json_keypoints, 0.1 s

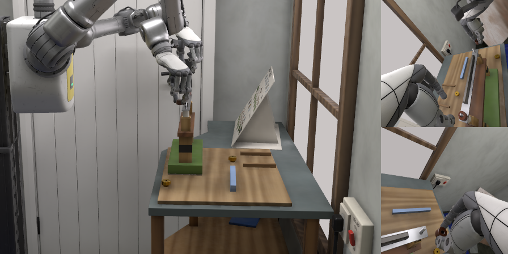R 465 -134 261, 0 -1 -100, 56 -83 1, 6, tips 16 35 133, 17 67 135, 7 48 68, -11 47 60. L 532 130 318, 2 1 -100, -53 85 0, 20, tips 14 -26 134, 16 -76 135, 7 -47 80, -11 -43 71. Camera 232 -1849 609, 15 96 -25, 99 -15 1
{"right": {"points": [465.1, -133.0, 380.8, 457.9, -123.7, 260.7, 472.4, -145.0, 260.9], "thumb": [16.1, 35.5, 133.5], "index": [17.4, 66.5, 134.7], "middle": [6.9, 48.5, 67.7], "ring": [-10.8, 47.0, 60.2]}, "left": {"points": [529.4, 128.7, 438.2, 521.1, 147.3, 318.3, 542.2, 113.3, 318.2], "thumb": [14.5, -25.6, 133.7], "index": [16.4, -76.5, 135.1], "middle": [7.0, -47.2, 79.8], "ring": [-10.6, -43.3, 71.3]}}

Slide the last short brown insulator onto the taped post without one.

{"right": {"points": [487.5, -110.7, 400.4, 481.9, -103.5, 280.3, 492.5, -120.5, 280.5], "thumb": [16.6, 46.2, 130.4], "index": [18.2, 57.1, 132.1], "middle": [6.9, 48.3, 68.0], "ring": [-10.8, 46.3, 60.4]}, "left": {"points": [529.7, 129.0, 438.1, 521.3, 147.6, 318.1, 542.6, 113.4, 318.1], "thumb": [14.7, -26.2, 133.8], "index": [16.2, -76.0, 135.0], "middle": [6.9, -47.4, 80.0], "ring": [-10.7, -43.3, 71.4]}}
